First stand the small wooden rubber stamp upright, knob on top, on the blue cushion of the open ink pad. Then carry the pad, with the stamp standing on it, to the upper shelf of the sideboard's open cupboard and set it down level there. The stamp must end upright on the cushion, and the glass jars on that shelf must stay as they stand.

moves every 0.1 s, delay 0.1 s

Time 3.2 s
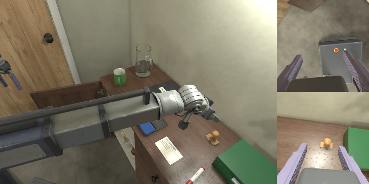C543 R573629357559572536551500414060e512583328 L335646415500600500596500474080e328583390

R510493496502504496500 L496500488
R504496499 L498500495
R500498500
hold
hold
hold
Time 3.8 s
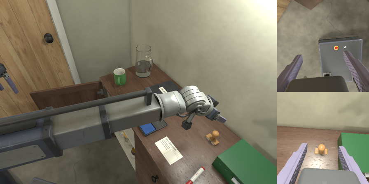C543 R576627356563569535548500412060e512583327 L334646411500600500596500474080e327583387

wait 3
R499499501
R499502501e499503501 L500502500e500503500
R499507500e499508500 L500507500e500508500
R499513500e499514500 L500513500e500514500
R499518500e500519500 L499519500e499519500
R499522500e500522501 L499523501e499522500
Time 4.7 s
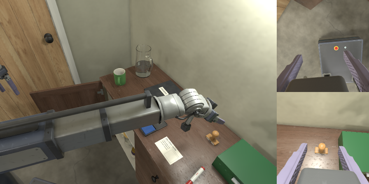C543 R575631356563570535548500412060e512586328 L334650411500600500596500474080e327586387

R499526500e502524501 L499527501e499524500
R500529500e504524502 L499530500e500524500
R500529501e503523502 L499530500e500523500
R499526500e501523501 L500529500e500523500
R499526500e500523501 L500530500e500523500
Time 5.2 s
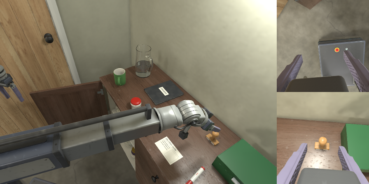C543 R575645357562571534548500412060e513601328 L334663411500600500596500474080e327601387

R499526500e500523500 L499530500e500523500
R499525500e500523501 L499529500e499523500
R499525500e500523500 L499529501e500523500
R499526500e501523501 L500530500e500523500
R500526500e501524501 L500530500e500524500
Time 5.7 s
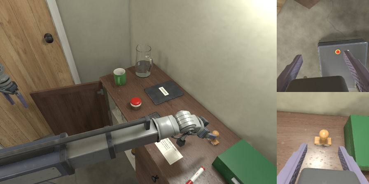C543 R575656356562571534548500412060e512611328 L334675411500600500596500474080e327611387

R500525500e500524501 L500529500e500524500
R499525500e500523501 L499530500e499523500
R499525500e500523501 L499529500e499523500
R499526501e501523501 L499529500e499523500
R500525501e501523501 L500529501e500523500
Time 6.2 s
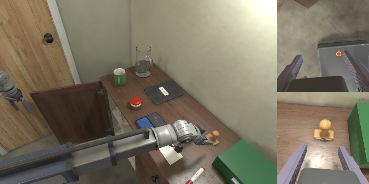C543 R575670356562571534548500412060e513626328 L334688411500600500596500474080e327626387

R499526500e501524501 L500530501e500524500
R499524500e500523500 L499528500e500523500
R499520500e498523499 L499524500e499523499
R500514500e498519499 L499518500e499519500
R500507500e499510500 L500509500e500510500
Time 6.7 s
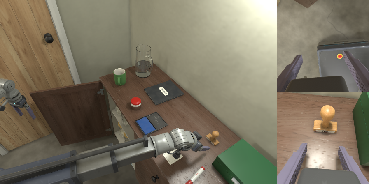C543 R575681357563570535548500412060e512636328 L334700411500600500596500474080e327636387

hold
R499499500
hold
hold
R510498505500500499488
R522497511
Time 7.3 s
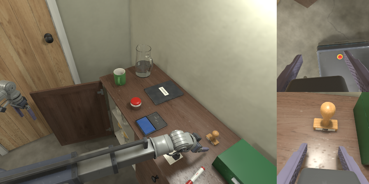C543 R576682357563569535548500412060e513638328 L334701411500600500596500474080e327638387

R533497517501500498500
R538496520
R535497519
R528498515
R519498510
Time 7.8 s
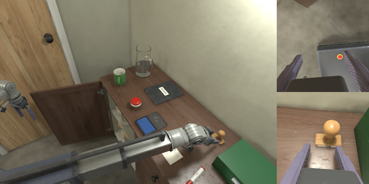C543 R594681366564568535548500412048e530638336 L334701411500600500596500474080e327638387

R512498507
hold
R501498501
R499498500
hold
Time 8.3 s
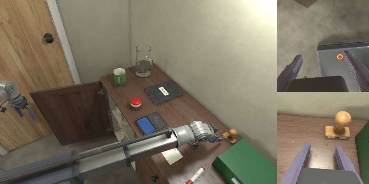C543 R597681367564568535548500412048e533638337 L334701411500600500596500474080e327638387

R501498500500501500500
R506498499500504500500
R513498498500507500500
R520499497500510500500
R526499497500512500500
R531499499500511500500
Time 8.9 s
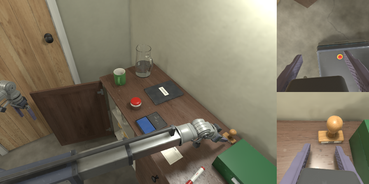C543 R603681366568568528538500408048e536638340 L334701411500600500596500474080e327638387

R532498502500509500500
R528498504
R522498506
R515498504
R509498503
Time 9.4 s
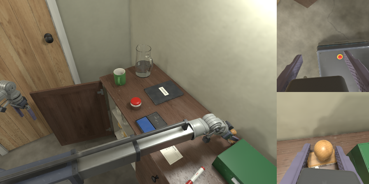C543 R618681368570568521529500404048e551638346 L334701411500600500596500474080e327638387

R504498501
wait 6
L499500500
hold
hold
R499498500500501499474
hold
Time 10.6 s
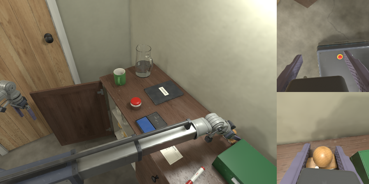C543 R619681368570568521529500404048e552638347 L334701411500600500596500474080e327638387

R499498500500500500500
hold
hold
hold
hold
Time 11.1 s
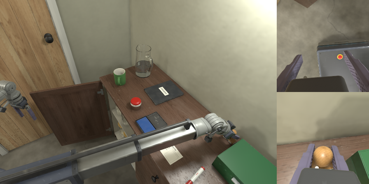C543 R619681368571567521528500404030e551638347 L334701411500600500596500474080e327638387

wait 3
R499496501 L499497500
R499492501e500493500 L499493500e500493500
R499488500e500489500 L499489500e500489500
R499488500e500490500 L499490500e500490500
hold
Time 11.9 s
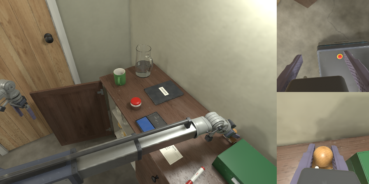C543 R619679368571568521528500404030e551636347 L334699411500600500596500474080e327636387

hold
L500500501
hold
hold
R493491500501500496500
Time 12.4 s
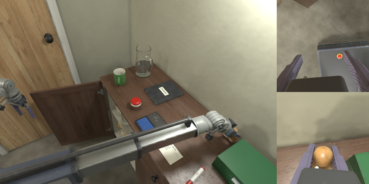C543 R619678368571568521528500404030e551635347 L334698412500600500596500474080e327635387

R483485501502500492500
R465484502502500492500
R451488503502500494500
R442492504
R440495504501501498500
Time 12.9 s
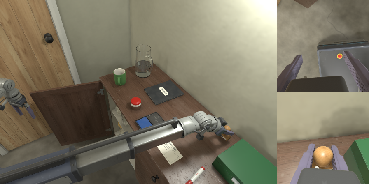C543 R604673369577559523528500404030e529635346 L334698412500600500596500474080e328635387

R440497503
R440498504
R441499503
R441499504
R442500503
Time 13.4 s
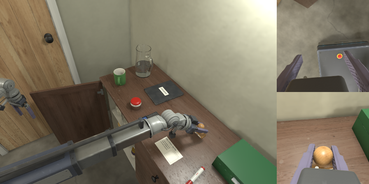C543 R577672371578558522527500404030e505635346 L334698412500600500596500474080e328635387

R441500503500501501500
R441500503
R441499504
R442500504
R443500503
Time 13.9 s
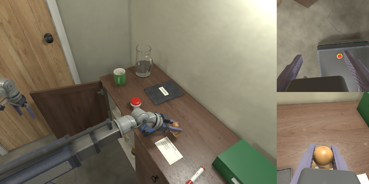C543 R544672373578559521526500404030e471635346 L334698412500600500596500474080e328635387

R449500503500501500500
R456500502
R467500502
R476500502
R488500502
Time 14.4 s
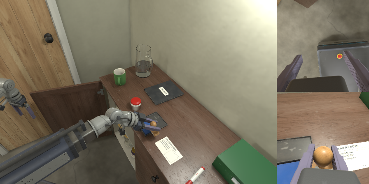C543 R521672374578559521525500403030e452635345 L334698412500600500596500474080e328635387

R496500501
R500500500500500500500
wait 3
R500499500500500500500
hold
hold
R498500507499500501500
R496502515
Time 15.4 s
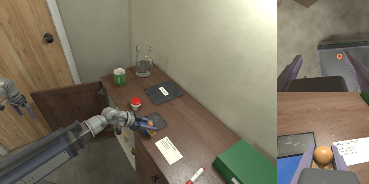C543 R519672375578559521525500403030e452635346 L334698412500600500596500474080e327635387

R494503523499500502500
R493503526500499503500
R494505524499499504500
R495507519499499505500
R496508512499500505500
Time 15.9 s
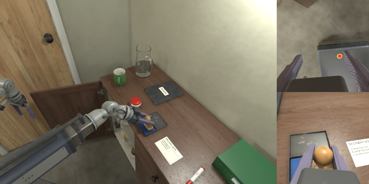C543 R517675386575563520526500403030e453635356 L334698412500600500596500474080e328635387

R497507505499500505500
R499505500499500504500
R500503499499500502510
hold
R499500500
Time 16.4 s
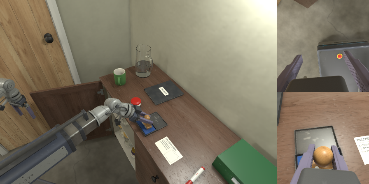C543 R516678388571568519526500403030e454635358 L334698412500600500596500474080e328635387

hold
hold
hold
R500499500500499500540
R500499501500495500500
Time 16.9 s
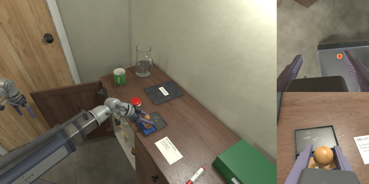C543 R516678388571568519526500404044e454635358 L334698412500600500596500474080e327635387

R499500501500491500500
R499500501500486501500
R498500502500482501500
R498499502500481500500
R498499502500481500500
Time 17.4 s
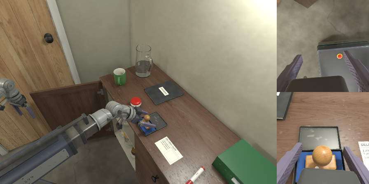C543 R515678389564569534547500412080e457635350 L334698412500600500596500474080e327635387

R498500502500480500500
R498500502499480500500
R498500502499481500500
R498500501500481500500
R497499501500480500500
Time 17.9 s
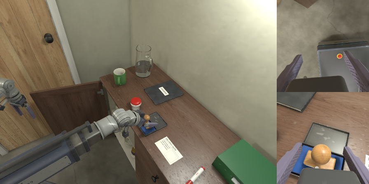C543 R514678390551569551571500430080e462635343 L334698412500600500596500474080e327635387

R497499501500480500500
R496500502500480500500
R497500501499480500500
R497500500499480500500
R496500500500480500500
